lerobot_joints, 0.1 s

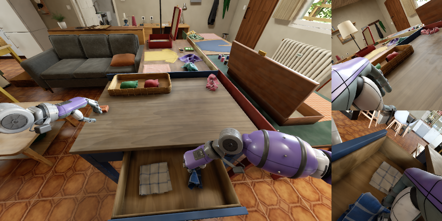R joints 65 62 -69 121 82 -50 -48, 331 -130 744, 0 0 -100, -5 100 0, 0, tips 15 30 124, 22 46 124, 5 44 124, -10 43 56. L joints 113 81 -101 110 87 -17 4, 535 271 907, 25 -27 -93, -85 39 -34, 26, tips 15 -26 124, 21 -67 126, 4 -68 125, -13 -68 122. Torso joints 384. Base. Head -5 45. Camera 182 -7 1266, 70 -6 -71, -9 -100 0
{"right_j1.pos": 65.3, "right_j2.pos": 62.3, "right_j3.pos": -69.0, "right_j4.pos": 120.7, "right_j5.pos": 82.3, "right_j6.pos": -49.6, "right_j7.pos": -48.2, "right_grip.pos": 0, "right_thumb_x.pos": 15.2, "right_thumb_y.pos": 30.0, "right_thumb_z.pos": 123.6, "right_index_x.pos": 21.9, "right_index_y.pos": 46.5, "right_index_z.pos": 124.3, "right_middle_x.pos": 4.5, "right_middle_y.pos": 44.1, "right_middle_z.pos": 124.2, "right_ring_x.pos": -10.3, "right_ring_y.pos": 43.3, "right_ring_z.pos": 55.5, "left_j1.pos": 113.3, "left_j2.pos": 80.6, "left_j3.pos": -100.7, "left_j4.pos": 110.5, "left_j5.pos": 87.3, "left_j6.pos": -17.0, "left_j7.pos": 4.2, "left_grip.pos": 27, "left_thumb_x.pos": 14.5, "left_thumb_y.pos": -26.5, "left_thumb_z.pos": 124.4, "left_index_x.pos": 21.2, "left_index_y.pos": -67.4, "left_index_z.pos": 125.6, "left_middle_x.pos": 4.0, "left_middle_y.pos": -67.8, "left_middle_z.pos": 124.8, "left_ring_x.pos": -12.7, "left_ring_y.pos": -67.6, "left_ring_z.pos": 121.6, "t1.pos": 384.2, "forward.pos": 0.0, "left.pos": 0.0, "turn_left.pos": 0.0, "pan.pos": -5.0, "tilt.pos": 45.0}

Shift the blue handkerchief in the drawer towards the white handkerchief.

{"right_j1.pos": 66.3, "right_j2.pos": 63.5, "right_j3.pos": -68.1, "right_j4.pos": 122.6, "right_j5.pos": 83.0, "right_j6.pos": -50.8, "right_j7.pos": -46.5, "right_grip.pos": 0, "right_thumb_x.pos": 17.1, "right_thumb_y.pos": 49.7, "right_thumb_z.pos": 117.4, "right_index_x.pos": 20.2, "right_index_y.pos": 37.3, "right_index_z.pos": 120.7, "right_middle_x.pos": 5.0, "right_middle_y.pos": 36.1, "right_middle_z.pos": 119.2, "right_ring_x.pos": -10.3, "right_ring_y.pos": 42.8, "right_ring_z.pos": 55.8, "left_j1.pos": 113.3, "left_j2.pos": 80.6, "left_j3.pos": -100.7, "left_j4.pos": 110.5, "left_j5.pos": 87.3, "left_j6.pos": -17.0, "left_j7.pos": 4.2, "left_grip.pos": 27, "left_thumb_x.pos": 15.2, "left_thumb_y.pos": -25.8, "left_thumb_z.pos": 124.4, "left_index_x.pos": 21.2, "left_index_y.pos": -67.4, "left_index_z.pos": 125.6, "left_middle_x.pos": 3.9, "left_middle_y.pos": -68.4, "left_middle_z.pos": 125.1, "left_ring_x.pos": -12.7, "left_ring_y.pos": -67.3, "left_ring_z.pos": 122.0, "t1.pos": 384.2, "forward.pos": -0.1, "left.pos": 0.0, "turn_left.pos": 0.0, "pan.pos": -5.0, "tilt.pos": 45.2}
